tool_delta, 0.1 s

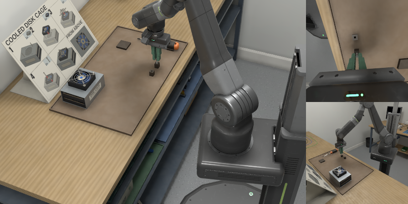R -24 1257 1536, 0 100 0, -91 0 41, 8. Base. Camera 1317, -2 70 71, 100 3 0

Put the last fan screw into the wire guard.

R505503459500500500497 B500500500
